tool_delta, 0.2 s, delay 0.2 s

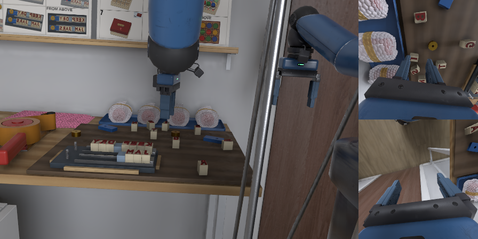R 335 152 853, 0 100 0, -100 0 6, 94. L -25 218 904, 0 100 0, -23 0 -97, 41. Base. Camera 288, 1 25 97, 100 -6 0

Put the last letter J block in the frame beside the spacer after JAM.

R501500500 L501488500501500500500 B500500500
